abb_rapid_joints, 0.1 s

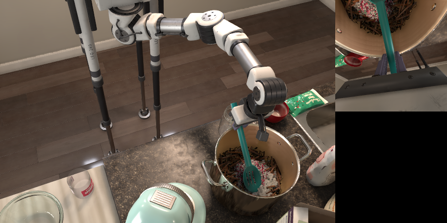R joints -47 110 93 58 70 112 -9, 796 195 193, -25 2 -97, -5 -100 -1, 21. Torso joints 660. Camera 1193 -233 941, -56 25 -79, 38 93 2
MoveAbsJ [-47.3,109.7,93.4,57.5,69.7,111.9,-8.6], vmax, fine, tool0;
g_MoveTo 21.1;
Set_torso [659.8];

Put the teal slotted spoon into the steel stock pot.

MoveAbsJ [-47.1,109.6,93.6,57.3,69.7,112.2,-8.5], vmax, fine, tool0;
g_MoveTo 45.5;
